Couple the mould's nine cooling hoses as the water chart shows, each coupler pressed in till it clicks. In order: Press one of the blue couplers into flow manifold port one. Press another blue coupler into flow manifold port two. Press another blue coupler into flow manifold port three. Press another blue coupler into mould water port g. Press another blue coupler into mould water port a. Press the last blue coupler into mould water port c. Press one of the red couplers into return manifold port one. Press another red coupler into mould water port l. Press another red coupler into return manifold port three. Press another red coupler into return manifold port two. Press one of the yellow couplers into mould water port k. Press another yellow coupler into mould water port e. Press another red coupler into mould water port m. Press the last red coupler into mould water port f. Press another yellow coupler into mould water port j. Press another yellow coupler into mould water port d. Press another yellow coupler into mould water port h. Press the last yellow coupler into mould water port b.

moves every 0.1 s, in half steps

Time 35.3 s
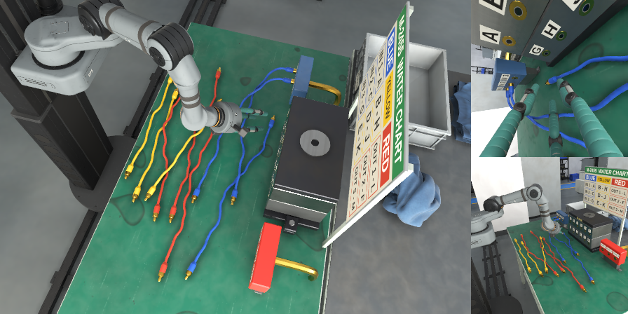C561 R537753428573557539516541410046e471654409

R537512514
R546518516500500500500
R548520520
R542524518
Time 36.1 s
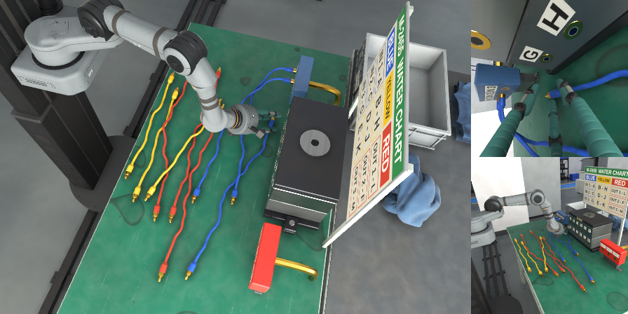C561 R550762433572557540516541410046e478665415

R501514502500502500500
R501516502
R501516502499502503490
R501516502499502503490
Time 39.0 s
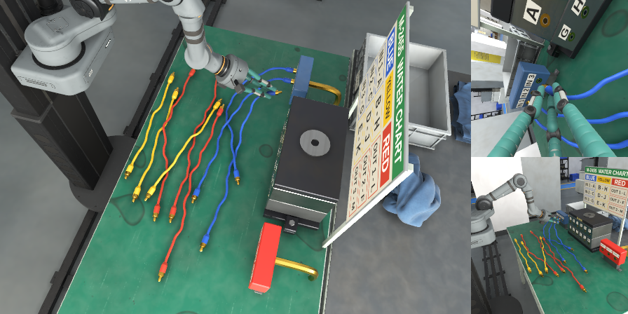C561 R544739451582557501472542414021e469641452

R485484545498536501500
R493496538498534501500
R507508526500526500500
R521516515500518500500
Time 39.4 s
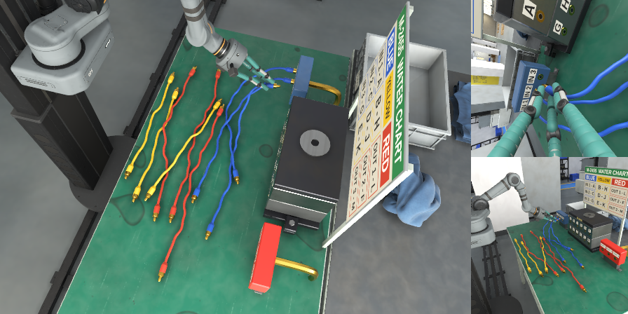C561 R544739458580557484454541421021e465640471

R533520503
R536518497
R529512494
R518506496
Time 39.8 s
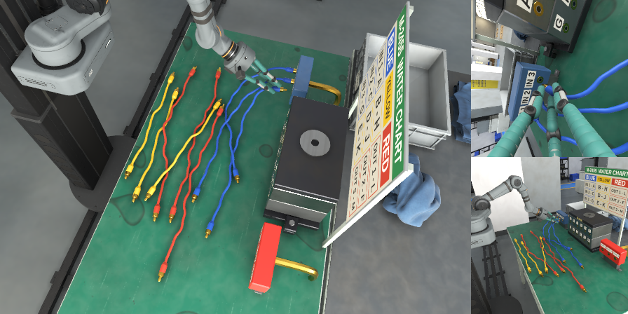C561 R550742457580557481452541422021e469645472

R509502499
hold
hold
hold
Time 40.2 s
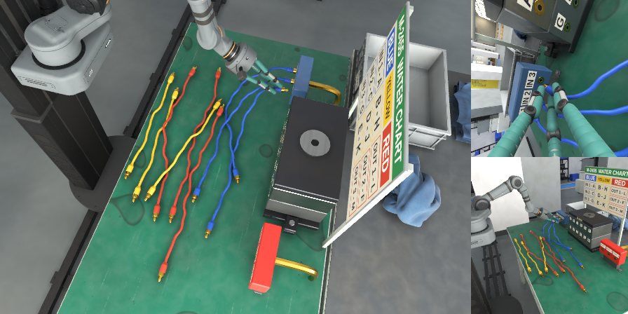C561 R551742457580557482453541422021e469646472

hold
hold
hold
R502500499499506498500
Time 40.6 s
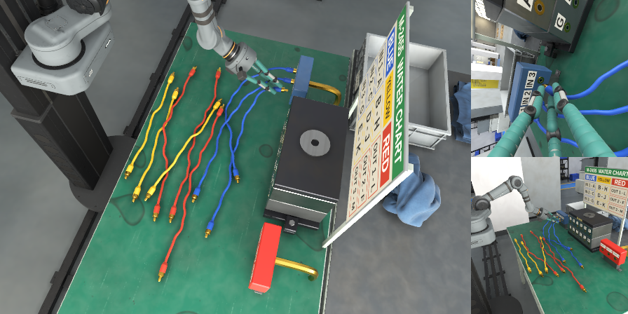C561 R551742457580557481452541422021e469646472

R505500497498514497500
R509500499499520494500
R512498500497522492500
R513498499497516495500
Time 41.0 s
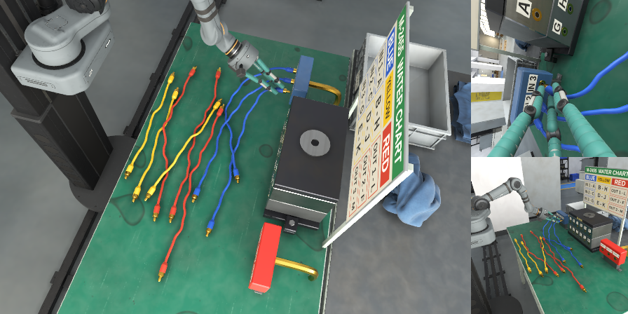C561 R553742456579554470444543429021e470649478

R512500497
R512500497
R511500495
R511496495
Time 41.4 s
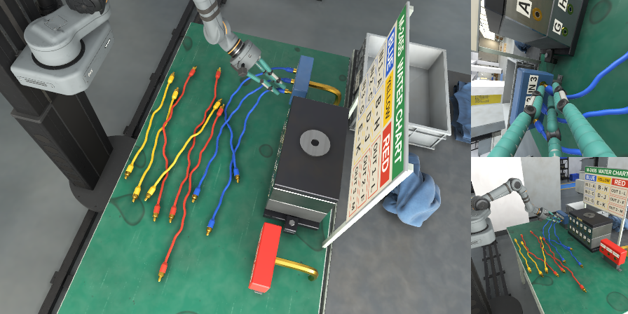C561 R554743456578554469443542430021e471651479

R514496496
hold
hold
R515496493
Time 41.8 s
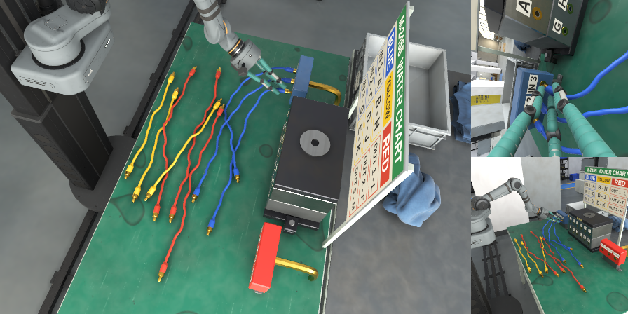C561 R554743456578554469442542430021e471650479

hold
hold
R508496495
R505496497
R498496497500500500500
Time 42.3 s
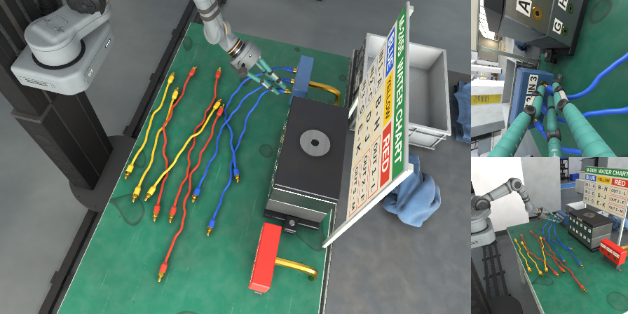C561 R554743456578554469443542429021e470650479

R492496498502500503500
R494500499503500505500
R503500498503500505500
R512500497
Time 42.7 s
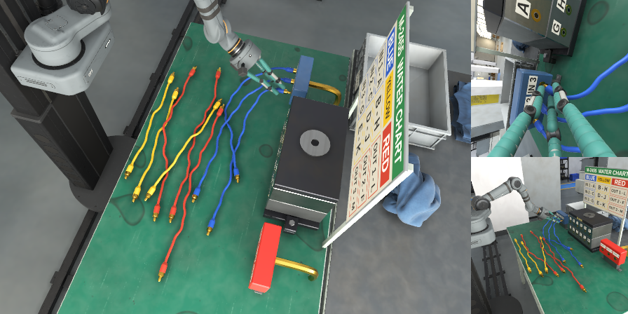C561 R554742456577557470442541430021e470648478

R512500497
R511498495500500500500
R514498496
hold
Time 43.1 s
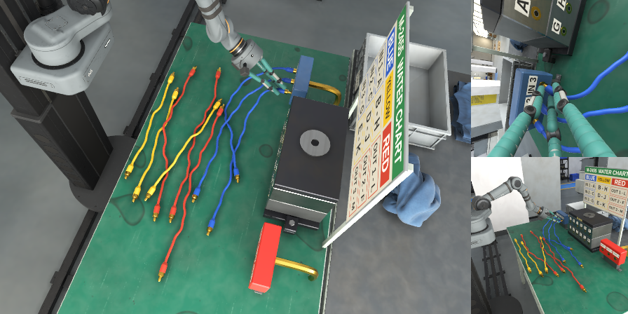C561 R555743456575559470441541430021e471648477

hold
R513496494
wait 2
R515494493499496498500
R515492493499494498500
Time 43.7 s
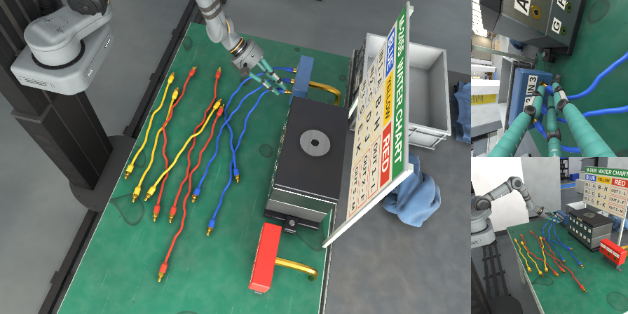C561 R555743456575559471441540430021e471648477

R514492492500494496500
R514492489499498494500
R517496489
R518498491
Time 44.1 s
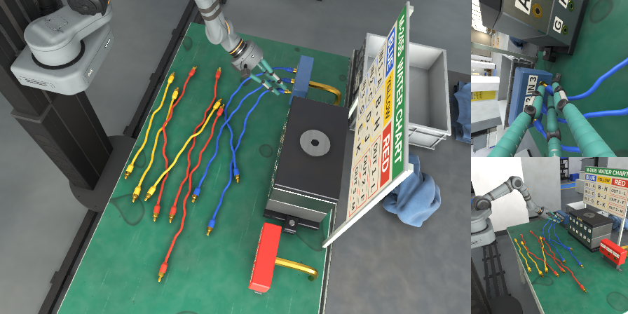C561 R555743456576559473443540428021e471647476

R520498494
R521496496
R521492496
R522490493
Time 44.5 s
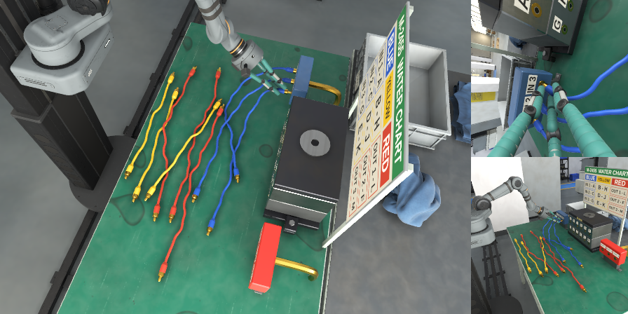C561 R555743456575559472442540429021e471648476

R521490492
R521492492
hold
R521492492
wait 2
R518492491
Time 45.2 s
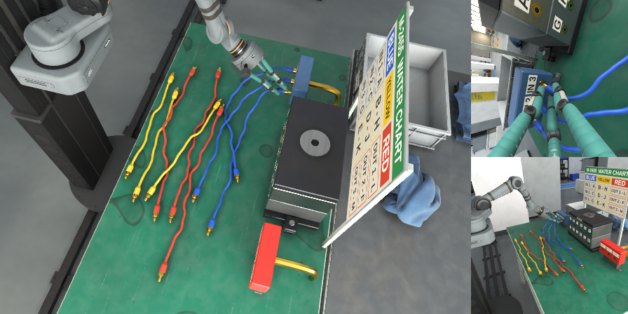C561 R555743456575560473442540429021e471648476

R513492494
R505492497
R496494498500498496500
R488496500
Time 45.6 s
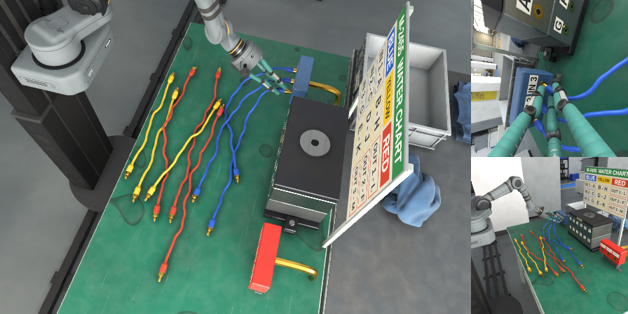C561 R555742456577558473443541428021e471647476

R482502504499498498500
R483502506
R488500503
R496500500
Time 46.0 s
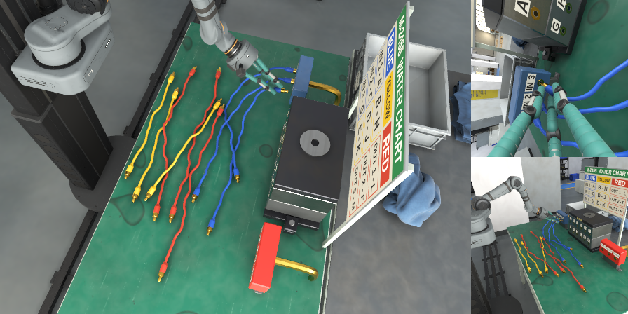C561 R551742457578557474445541427021e470647476

hold
hold
hold
hold
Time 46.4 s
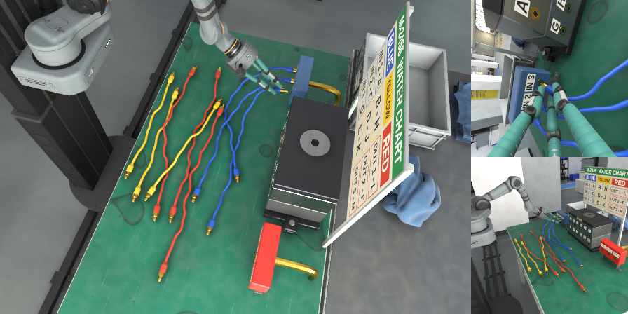C561 R551742457578557474445541427021e470647476

R502500499503498508500
R503500501504494514500
R506500499507490522500
R506498499509490525500
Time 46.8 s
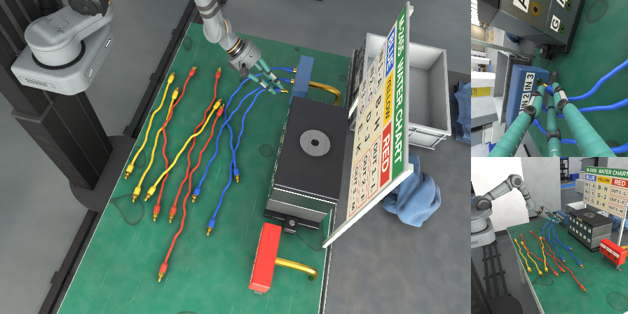C561 R552743457573565478444538426021e470643474

R508498497507492519500
R511498498505494511500
R513498499
R513500499
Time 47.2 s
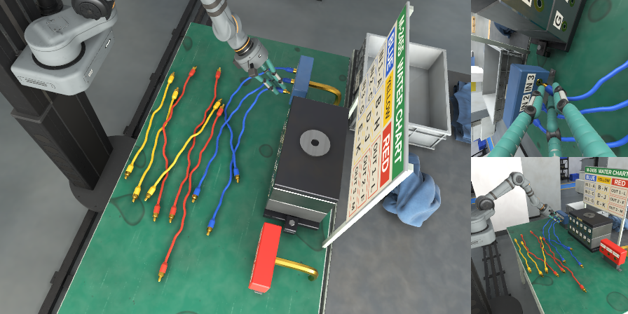C561 R554742456566573483443534425021e472640470

R515500498
R514500496
R514498496
R516498495
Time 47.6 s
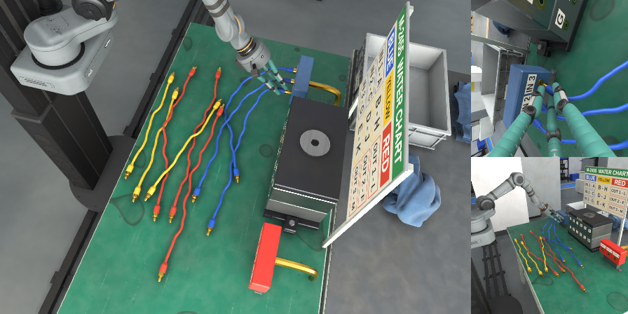C561 R555743456566574483443534425021e473641469

hold
hold
R511498495
R506498499
R497496499498502497500
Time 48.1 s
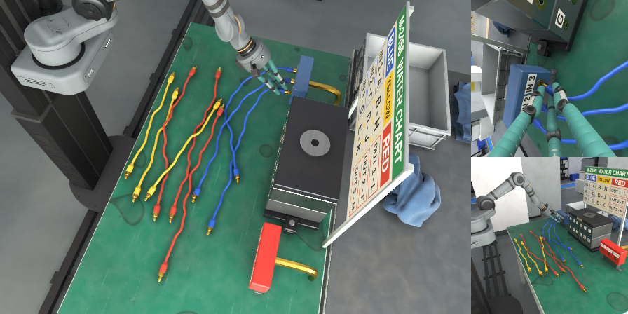C561 R555743456566573483443534425021e473640469

R489496502499504498500
R488498503
R492500503500502500500
R502500499
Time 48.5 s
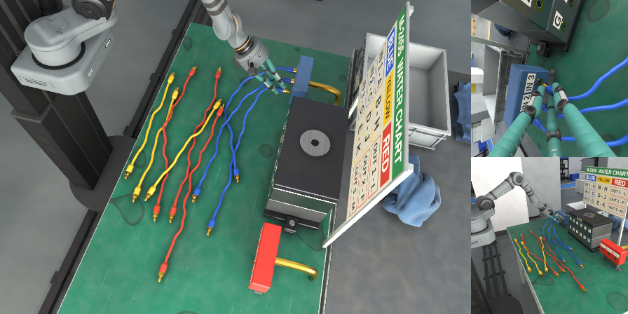C561 R554742456566573482442534426021e472640470

R505500497
R508500497
R509500499
R509500499
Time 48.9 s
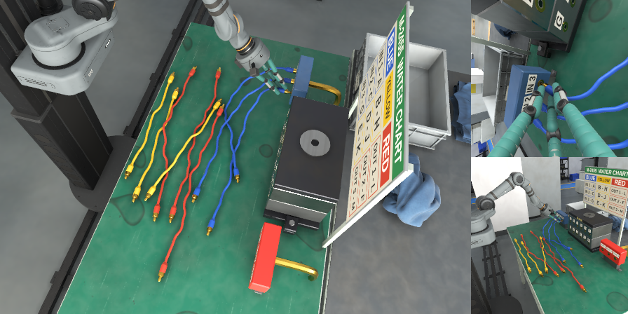C561 R555742456566573482442534426021e473640470

R511498498
R510498496
R509498499
hold
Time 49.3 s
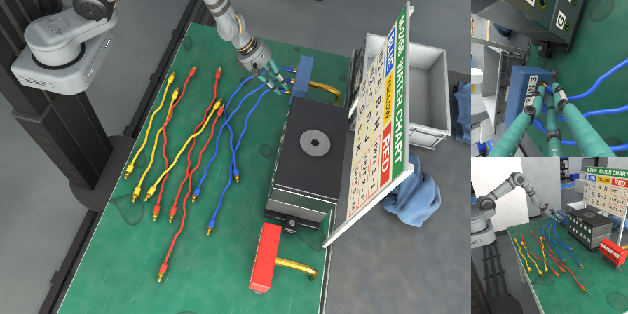C561 R556742455566573482441534426021e473640470

R506498499
hold
hold
R512498497499498498500
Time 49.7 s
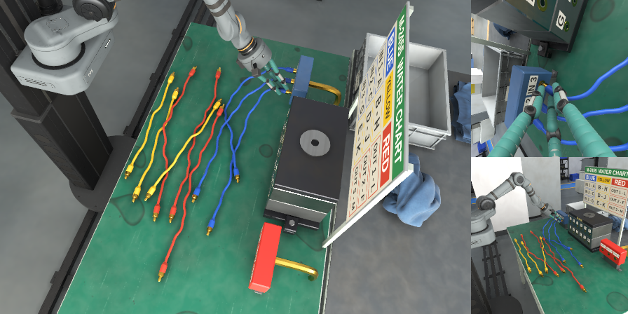C561 R556742455566573482442534426021e473640470

R518498496499496498500
R525496494501494497500e497510492
R525496494501494497500e497510492
R527494495e507510493
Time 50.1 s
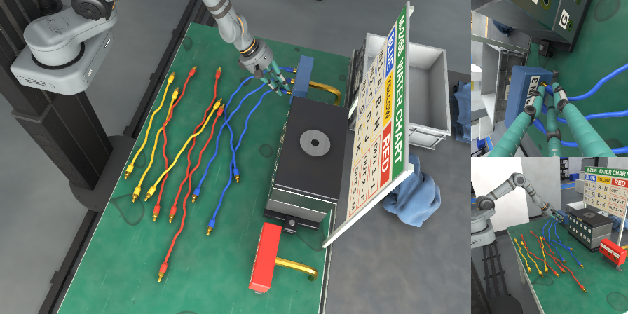C561 R557742455565574485444534425021e474642468

R532494494
R532492494
R526492496
R526488496
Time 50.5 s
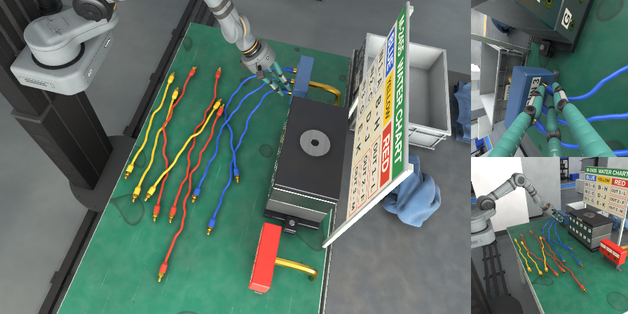C561 R559743455565575485443533425021e475642467

R523488495
R517490497
R509492499
R501494502
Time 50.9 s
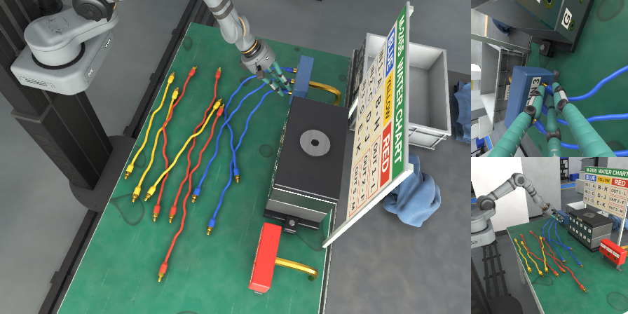C561 R559742455565574485444534424021e474642468

R495496503
R492496503
hold
hold
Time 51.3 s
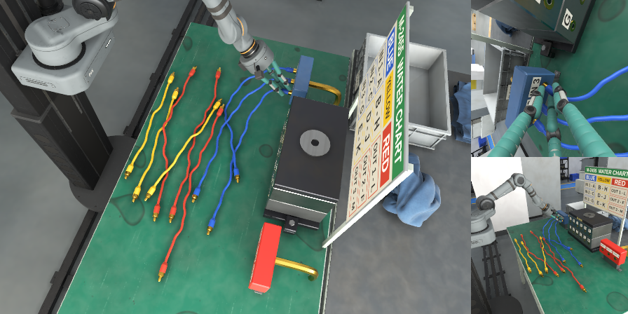C561 R559742455567572484445535424021e473642468

R494496501500500500515
hold
hold
hold
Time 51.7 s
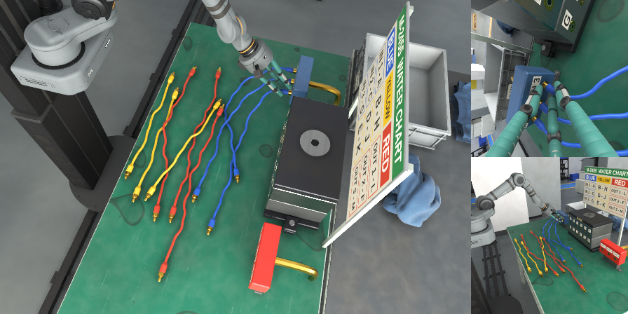C561 R558741455567572484445535424034e473641468

R500504500
hold
R500500500
R496494500
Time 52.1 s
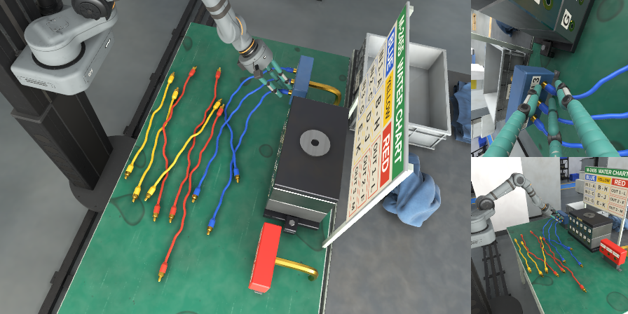C561 R558742455567572484445535424036e473641468

R489490502
R482480504498500497500
R473470505497500492500
R460466504495502484500
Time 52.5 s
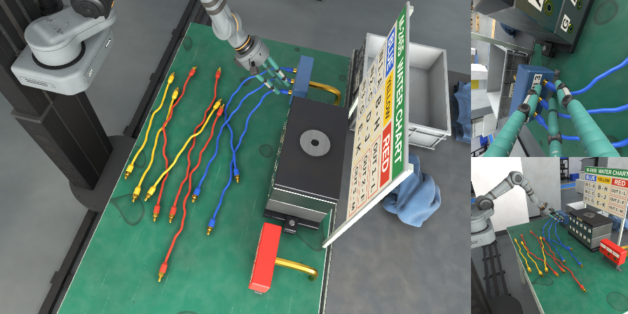C561 R554738456569570484446536424036e469637470

R453466501493504478500
R452476488494512480500
R455488467497520483497
R464500442495528489500
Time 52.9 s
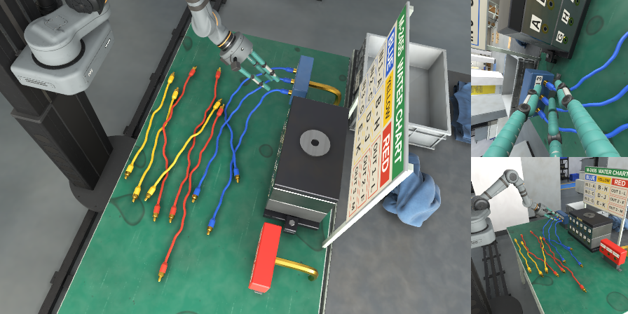C561 R544732453577559476446541427036e463635473

R468510426497534495500
R467516417497538499500
R467518414498538501500
R468518416500538500500e509518487
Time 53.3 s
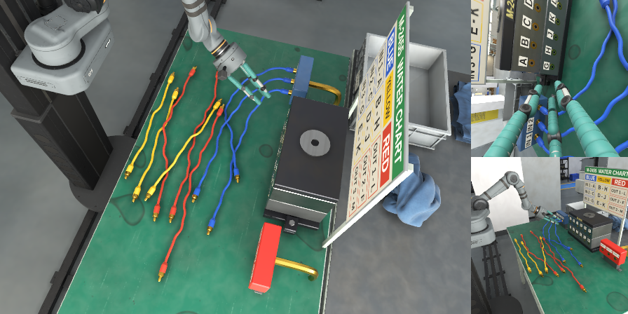C561 R537735437570557457430541442033e464638471

R468518416500540500500e507518489
R467516417498540501500
R467516417498538501500
R470516418500538500500
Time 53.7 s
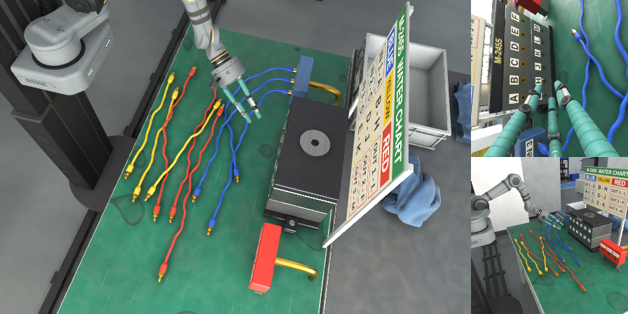C561 R530738419555557439417541464033e466642467

R470516418500538500500
R468516416500538500500
R468518419500538500500
R468516416500538500500
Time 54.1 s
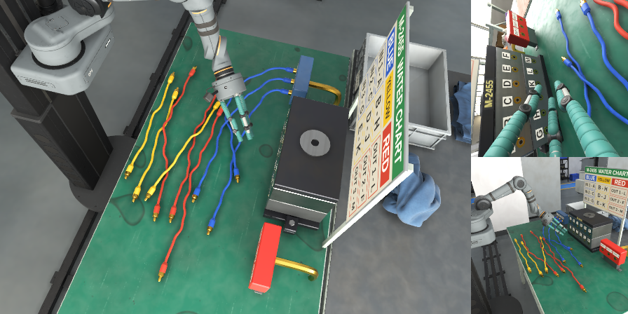C561 R523742401536557426410542489033e472647460

R470516418500536500500e519528459
R470516418500536500500e522532456
R468514419500538500500e527528450
R470514418500538500500e532526442
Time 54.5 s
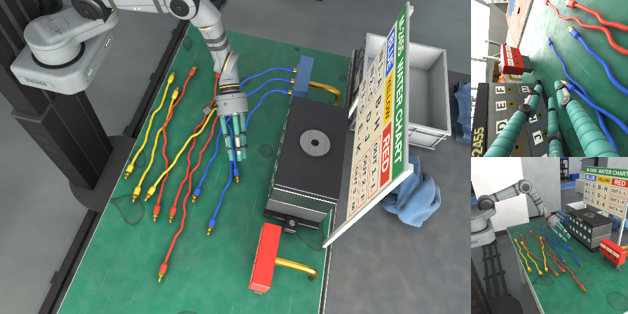C561 R516745383514557419410542514033e477653451

R468518416501536502500e530526434
R470518418500536500500e527532434
R468520419500536500500
R472522425500534500500
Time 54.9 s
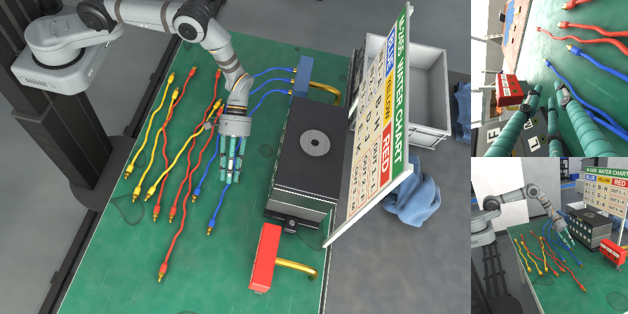C561 R510749365490557419417541539033e483660436

R476524435500528500500
R482518452499520498500
R488510470499512498500
R496504486499506498500
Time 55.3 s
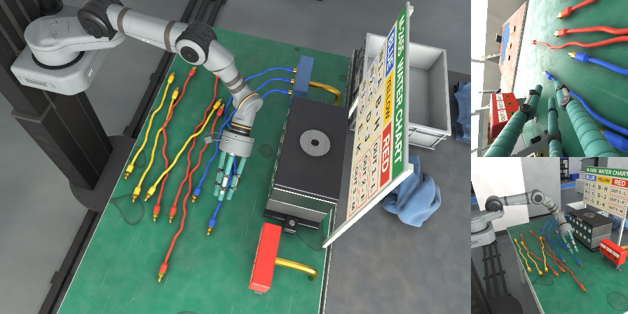C561 R505753354477557421425541552033e485668427

R498502497500502500500
hold
R500500500
hold
R497500492e504494488
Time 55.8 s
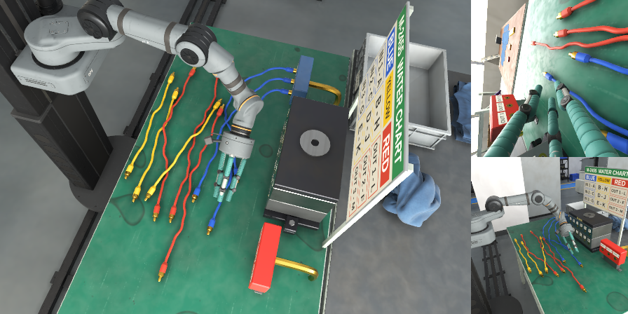C561 R505753353476557422425541553033e485669427

R495502484e503494482
R489508471e497494473
R484512463
R483512454
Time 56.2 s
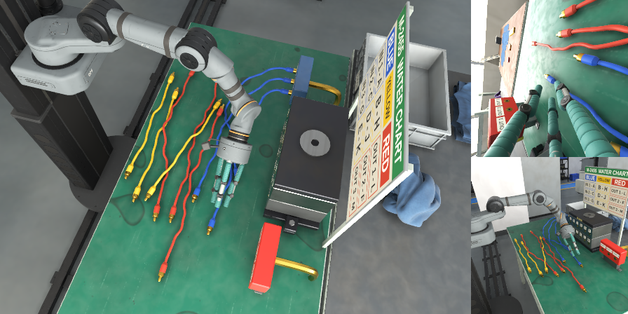C561 R503754348476557421425541552033e485668421

R481514451500502500500
R482516452
R486520459
R492524472
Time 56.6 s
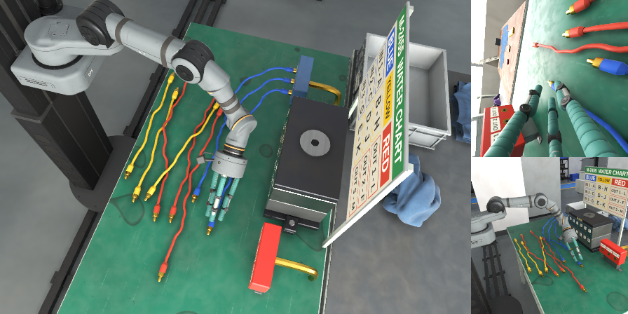C561 R499758338475557422426541553033e483672413

R495524484
R499522494
R501518497
R500514500
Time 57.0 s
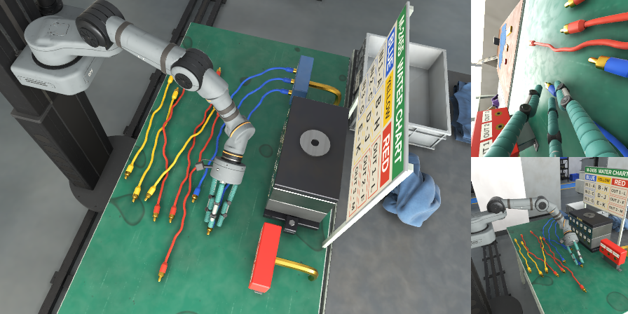C561 R499763336475557422426541553033e482677412

R499510498
hold
R499510498502500499490
R499510498502500499490
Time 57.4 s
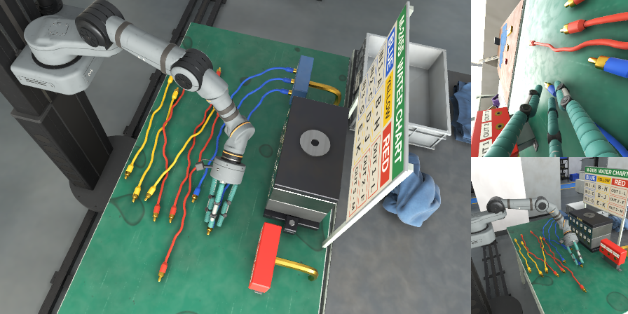C561 R499763336475557421426541553031e482677412

R499510498502500499490
R501510497501500497481
R502506496
hold
